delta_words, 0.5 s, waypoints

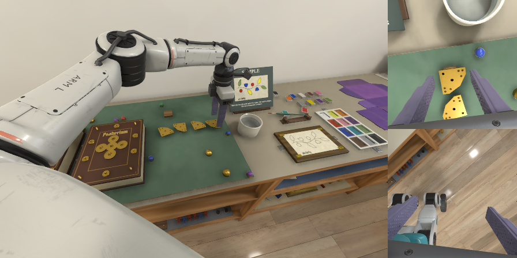R 385 187 -7, 0 100 0, 80 0 -60, 128. L 99 425 477, -1 100 -1, 20 -1 -98, 67. Base. Head 27 46. Camera 482, 0 72 69, 100 0 0

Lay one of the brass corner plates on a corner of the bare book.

R right 0 L down 24 tipaway 1 tipright 1 B500500500
